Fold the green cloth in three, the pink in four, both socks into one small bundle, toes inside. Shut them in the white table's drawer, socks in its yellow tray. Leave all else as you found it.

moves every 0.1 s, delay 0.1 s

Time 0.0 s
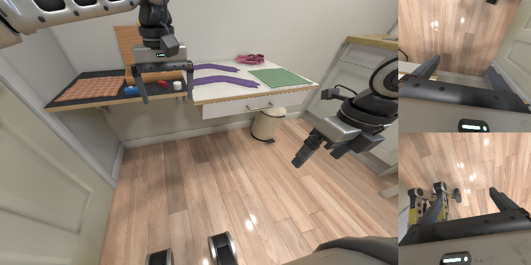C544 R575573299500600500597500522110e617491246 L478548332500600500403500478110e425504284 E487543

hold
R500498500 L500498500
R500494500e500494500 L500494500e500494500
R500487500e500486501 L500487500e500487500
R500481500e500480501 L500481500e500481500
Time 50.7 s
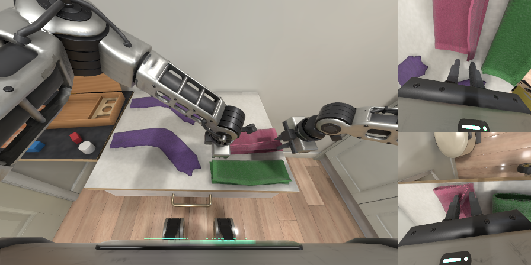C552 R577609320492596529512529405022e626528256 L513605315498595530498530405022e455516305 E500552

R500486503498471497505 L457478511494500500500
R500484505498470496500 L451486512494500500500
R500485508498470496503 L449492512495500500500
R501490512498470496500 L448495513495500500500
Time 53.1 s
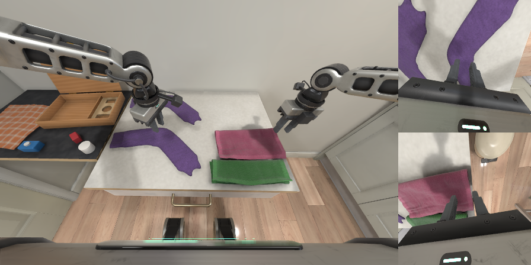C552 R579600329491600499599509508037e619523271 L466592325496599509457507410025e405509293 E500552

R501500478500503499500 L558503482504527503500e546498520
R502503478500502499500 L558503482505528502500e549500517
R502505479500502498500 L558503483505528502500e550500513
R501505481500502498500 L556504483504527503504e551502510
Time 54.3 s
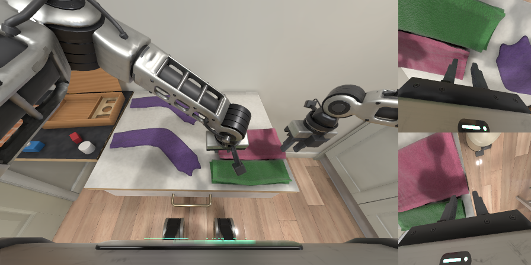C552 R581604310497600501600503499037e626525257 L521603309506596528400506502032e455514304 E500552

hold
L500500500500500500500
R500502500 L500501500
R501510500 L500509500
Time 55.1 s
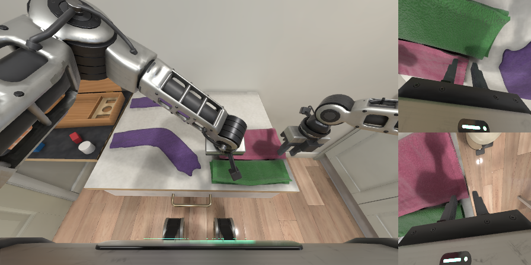C552 R581612310496600499600504499037e625527259 L520611309507596528400507503032e457518305 E500552

R500509500500500500490 L500509500500500500492
R497504500 L502504500
R496501500500500500486 L504501500500500500492
R495501499 L505500500
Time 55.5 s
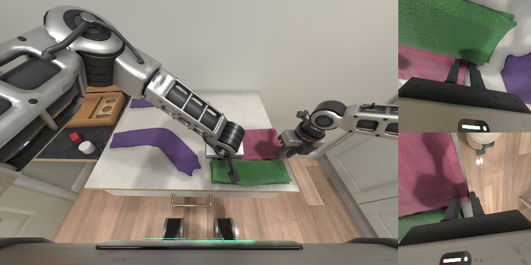C552 R580615310496600500600504499018e624528261 L521614309507596528400507503016e458521305 E500552

R495501499500500500491 L505500500499500500492
R494501500 L504500500
R495501500500500500495 L504500500500500500495
R496501500 L504500500
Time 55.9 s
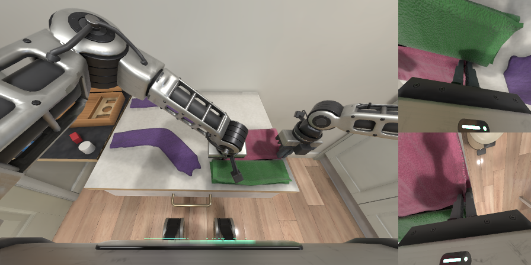C552 R578615310496600500600504498003e624528262 L523614309507596527400507503002e459522305 E500552

R497502499 L503501500
hold
hold
hold
R499493500498500500500 L500491501498500500500
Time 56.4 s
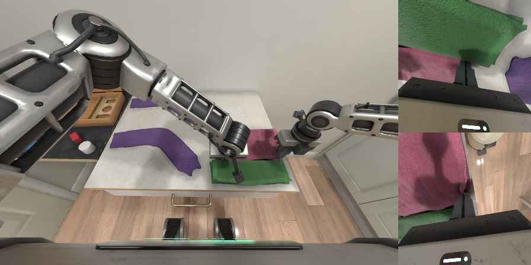C552 R577615310496600500600504498003e624528263 L524614309507596527400507503002e460522305 E500552

R499483502497500500500 L500481503496500500500
R499474507496500500500 L500473506494500500500
R500469512495500500500 L499470511493500500500
R500467519495500500500 L499468517492500500500
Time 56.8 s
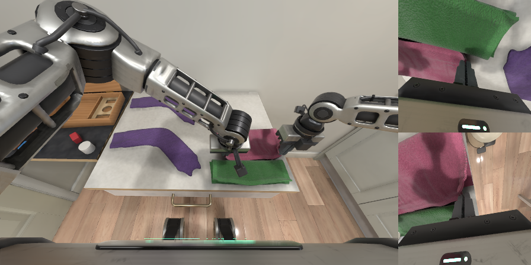C552 R577609311496600497600504498003e623526263 L524607310507597522400507503002e457518305 E500552

R499468526494500500500 L499468523491500500500
R499471533494500500500 L499471530491500500500
R499476539494500500500 L499476535491500500500
R499482542494500500500 L499483538491501500500
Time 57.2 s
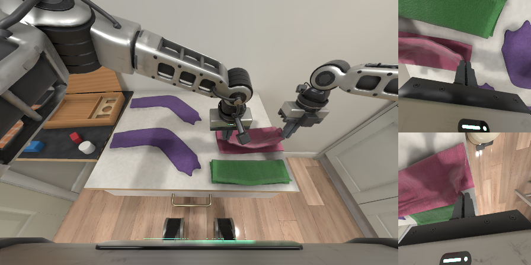C552 R577595322496599488600504498003e619522271 L523594319507599510400507502002e452515305 E500552

R498489543495500500500e470495536 L500489539491501500500
R498496542496500500500 L500496539492500500500
R500500540496500500500 L499500536493500500500
R500504534496501500500 L499504530494500500500
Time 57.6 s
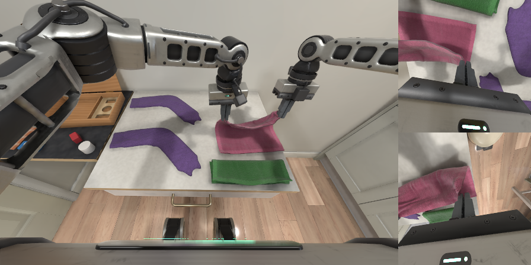C552 R576589340496598480600504498003e607520286 L523588336507600496400507501002e456520305 E500552

R500506526497501500500 L499505524496500500500
R500504515 L499504514
L500501505500500500500
hold
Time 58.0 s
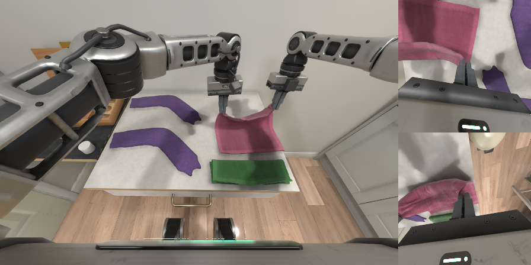C552 R576591351495597475600504497003e595524295 L522590345507599489400508501002e465526304 E500552

hold
hold
hold
hold
R501499491501499500500 L500499492502499500500
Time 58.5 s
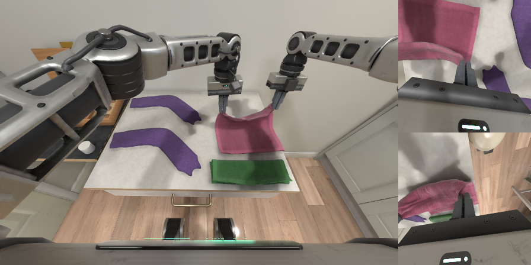C552 R576591351496597476600504497003e595524296 L523590346507599490400507501002e465526304 E500552

R502499482503499500500 L500499483503499500500
R503500474504499500500e529491477 L499500475505499500500
R503503469504499500500e530492474 L499502471505499500500e478484503
R503506466504499500500e530497471 L499507468506499500500
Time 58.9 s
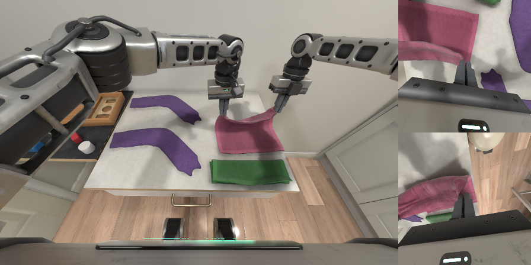C552 R577591345496598479600503499003e603522290 L522590339507600494400507500002e458523305 E500552

R504510466505499500500e528500470 L499511466507498500500
R503515466506498501500e526503469 L500516466507498500500
R502519468506498501500 L500520469507499500500
R501523473505498500500 L500524474506499500500
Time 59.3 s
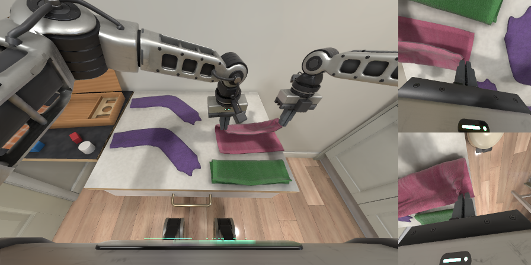C552 R578596330497599487600504501003e615522277 L522595325507600505400507498002e452518306 E500552

R500525478505498500500 L500526479506498500500
R500525484505498501500 L499527484506498500500
R500524489504499501500 L500525489506499500500
R500521494504499500500 L500522494505499500500
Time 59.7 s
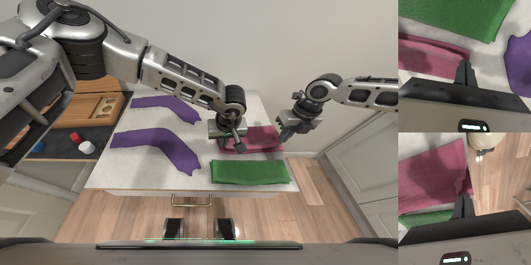C552 R578606320496600495600504504003e621526269 L522605316507599514400507497002e454519306 E500552

R500517497503499500519 L500518497504499500520
R500509499502499500500 L500510499
L500502500501500500500
R500498500 L500498500
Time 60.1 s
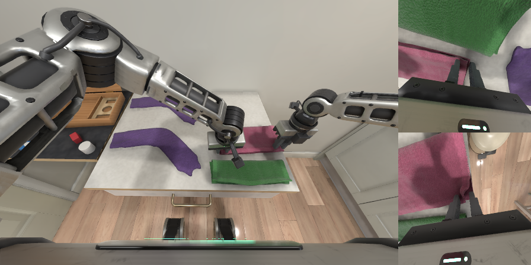C552 R578613318496600499600504506022e621528267 L522613314506598520400507496022e457521305 E500552

R500497500 L499496500
R500495501 L497488501500498500500
R500494501 L493479502499496500500
R500491501500500501500 L482470504497491500500
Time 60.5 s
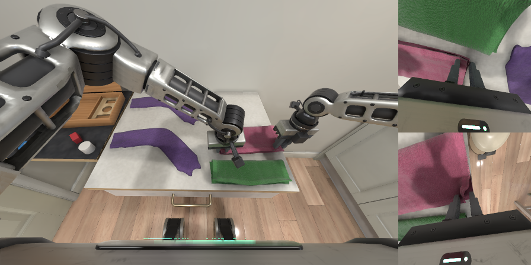C552 R578612319496600500600504506022e621528267 L521611314506598520400507495022e456520305 E500552

R500488501500500502505 L469466506496487500500
R500484503 L455471510496485500500
R500483505500500501507 L445482513496484499500e449483494
R501484508500500502500e498492502 L440490514495484499500
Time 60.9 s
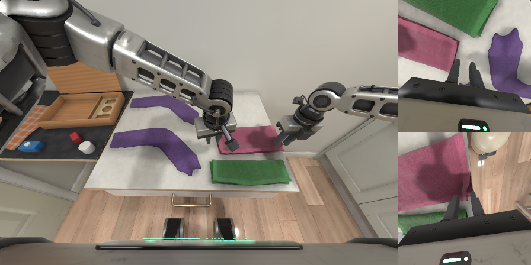C552 R578607319494600500600506506027e622527266 L509598317503599517403507478022e443511305 E500552

R502486512500500502505e499493502 L438493514495484500500
R503491514e497498506 L438495514495484500500
R503498514499500501500e496501508 L439495514496484500500
R503503514500500502500e495501509 L442495513496484500500
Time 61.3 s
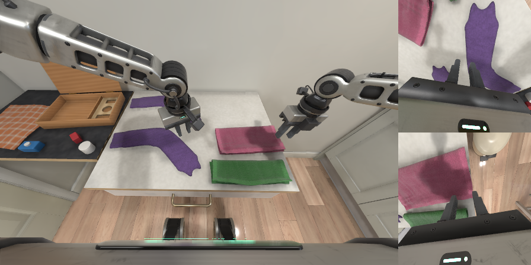C552 R579601324492600500600508506036e622525267 L483594323501599511411506455022e420508300 E500552

R502505512e496500507 L445495512496484500500
R502505509500500502500 L453496510495484500500
R502504508500500502503 L462497508495485500500
R502504507 L473497507496487500500
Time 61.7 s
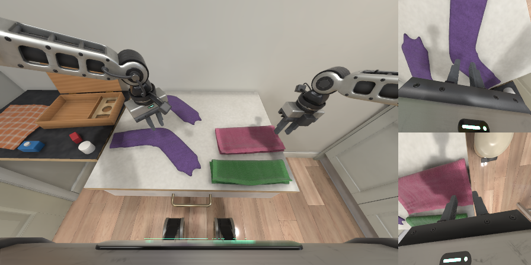C552 R580602329489599499599511506036e620525270 L460592328501600504424503435022e403508291 E500552

R500503504 L481498505498490500500
R500502502 L490499502499494501500
hold
R501500500500500501500 L500500500500500500500
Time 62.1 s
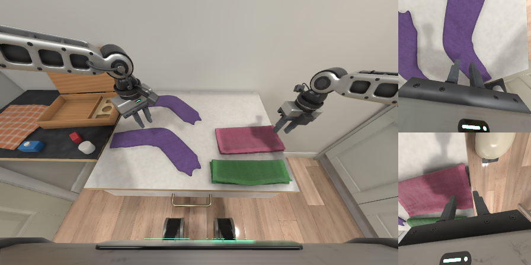C552 R580604331489599499599511506039e619525271 L451591330500600500435500424022e398509288 E500552

R500500500
R500500500500500500500
R500502500
R501509498
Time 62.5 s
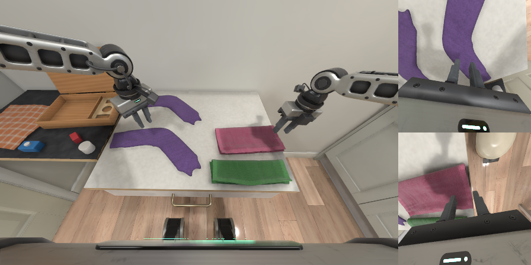C552 R580604331488599499599512506039e619526271 L451591330500600500435500424022e398509288 E500552

R502518497
R503523496
R503523496
R502516497
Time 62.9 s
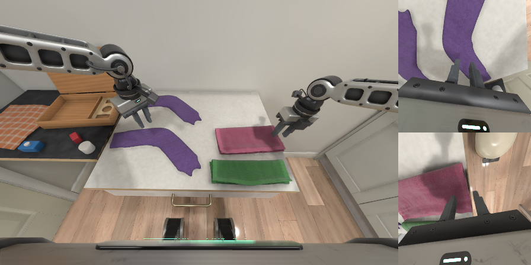C552 R581610330488599499599512506039e619528271 L451591330500600500435500424022e398509288 E500552

R500509499500500500487
R497504500
R494502500500500500485
R492502499
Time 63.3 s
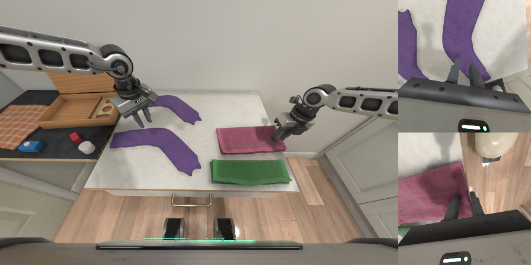C552 R581615329488599499599512506026e619530272 L451591330500600500435500424022e398509288 E500552

R492502499500500500494
R493502499500500500494
R495503499500500500495
R497503499500500500495
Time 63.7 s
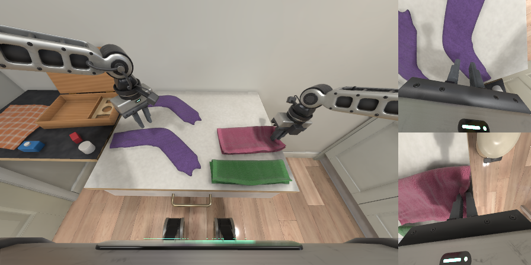C552 R578615329488599500599512506009e618530273 L451591330500600500435500424022e398509288 E500552

hold
hold
R498490499499500498500
R496478499500500495500e499487502 Le500500500
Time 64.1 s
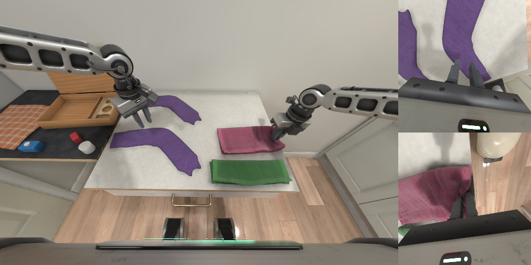C552 R578615329488599500599512506008e618530273 L451591330500600500435500424022e398509288 E500552

R491468500500500493500
R486464499500500493500
R479464499500500493500
R472466498501500492500
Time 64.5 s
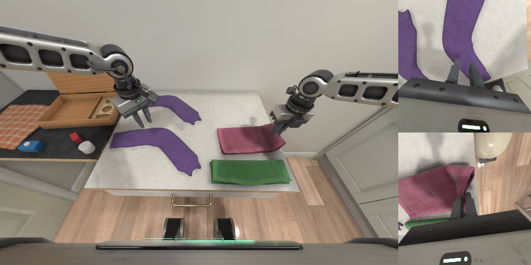C552 R574603329497600500600503506008e617524274 L451591330500600500435500424022e398509288 E500552

R464470497500500491500
R459475497500500491500e472480528
R455484497500500491500
R453493497501500491500
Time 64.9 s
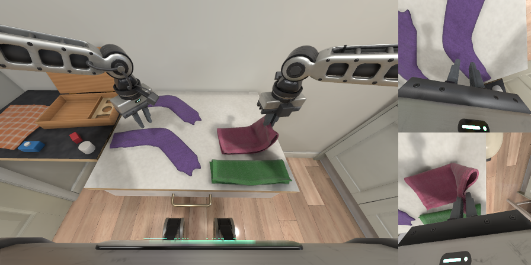C552 R560590328509600501599491506008e609517283 L451591330500600500435500424022e398509288 E500552

R454503498501500491500
R457512498500500491500 L500500501500498500500
R462520497500500492500e453506526 L498501504500487498500
R468526497501499492500e456510521 L495501508501476496500
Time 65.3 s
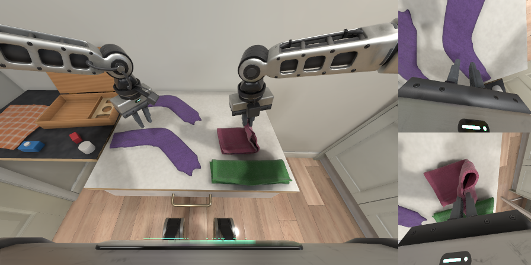C552 R541590327523597501597477505008e590514297 L451591330500600500435500424022e398509288 E500552

R476530498501499493500e462514516 L490501514501470495500
R483532499501500493500 L487502519501469495500
R490531500501500494500 L483503524501469496500
R495528500500500495522 L480503528501469496503
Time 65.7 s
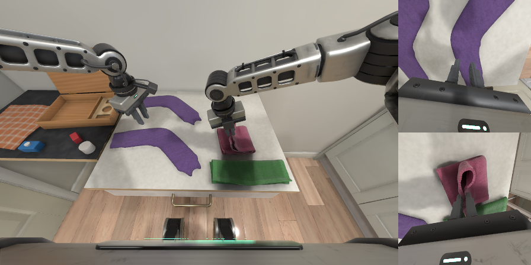C552 R530603326534594502594466505008e573520304 L447592336506600503471504405022e396511286 E500552

R498516500500500497500 L478502531501470495500
L477503532502470495500e501504502
R500498500 L476503532502469496500
R500496500 L476502533502469496503
